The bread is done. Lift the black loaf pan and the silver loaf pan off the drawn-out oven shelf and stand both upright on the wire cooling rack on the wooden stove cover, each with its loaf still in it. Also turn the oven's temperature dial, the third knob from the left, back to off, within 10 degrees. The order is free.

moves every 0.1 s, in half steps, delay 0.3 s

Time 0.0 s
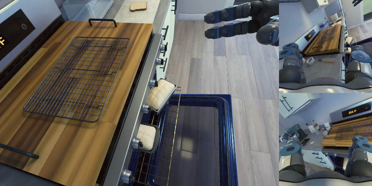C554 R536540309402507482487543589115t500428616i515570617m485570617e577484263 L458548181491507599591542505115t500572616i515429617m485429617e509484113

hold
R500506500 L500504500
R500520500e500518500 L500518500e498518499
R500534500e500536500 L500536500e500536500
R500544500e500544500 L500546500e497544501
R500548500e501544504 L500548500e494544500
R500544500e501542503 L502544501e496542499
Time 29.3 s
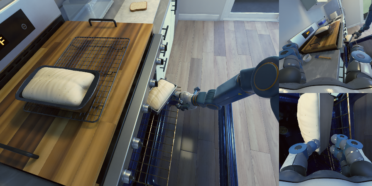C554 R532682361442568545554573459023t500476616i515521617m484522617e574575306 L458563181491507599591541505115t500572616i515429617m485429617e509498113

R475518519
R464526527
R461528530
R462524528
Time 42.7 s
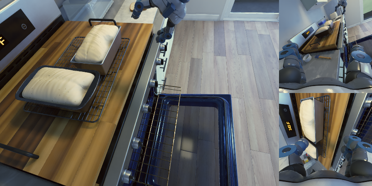C554 R501565361433572517570569484077t500449616i515549617m485549618e559510279 L458563181491507599591541505115t500572616i515429617m485429617e509499113

hold
hold
hold
hold
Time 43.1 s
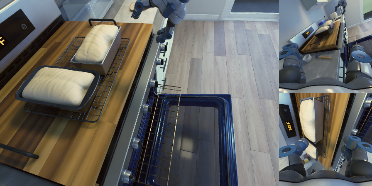C554 R501565361433572517570569484077t500449616i515549617m485549618e559510279 L458563181491507599591541505115t500572616i515429617m485429617e509499113

done
